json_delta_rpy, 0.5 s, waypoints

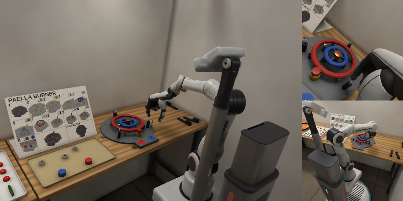R 509 -29 117, 2 5 -100, 95 31 3, 41, tips 22 21 176, 22 104 178, 8 62 104, -14 57 93, -30 56 84. Base. Camera -480 796 760, 72 -57 -39, -58 -81 12

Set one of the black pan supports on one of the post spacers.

{"arm": {"position": {"x": -11.8, "y": -188.2, "z": -0.6}, "rotation": {"roll": -1.8, "pitch": 0.6, "yaw": -7.1}, "grip": 0.28, "thumb": {"thumb_x": 0.0, "thumb_y": 4.7, "thumb_z": 0.3}, "index": {"index_x": -0.1, "index_y": 2.6, "index_z": 0.4}, "middle": {"middle_x": 0.4, "middle_y": 0.1, "middle_z": 1.4}, "ring": {"ring_x": 0.0, "ring_y": 0.5, "ring_z": 1.2}, "little": {"little_x": -0.1, "little_y": 0.0, "little_z": 0.2}}}
